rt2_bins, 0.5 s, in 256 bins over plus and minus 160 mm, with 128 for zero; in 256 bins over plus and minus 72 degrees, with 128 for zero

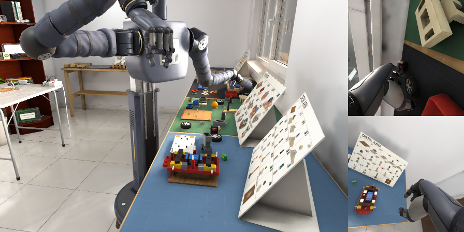R 470 -330 1143, 0 0 -100, 97 26 0, 16, tips 15 25 124, 15 69 126, 6 44 74, -10 40 66, -22 39 59. L 1 880 776, -26 59 -77, -91 -42 -1, 48, tips 15 -4 124, 15 -90 126, 6 -44 74, -10 -40 66, -21 -39 60. Base. Camera 980 -722 1216, -71 62 -33, 66 75 0

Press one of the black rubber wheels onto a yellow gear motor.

0 128 128 128 128 128 128 212 128 128 128 128 128 128 128 128 128 128 128 128 128 128 128 129 127 121 128 128 128 128 128 128 128 128 128 128 128 128 128 128 128 128 128 128 128 128 128 128
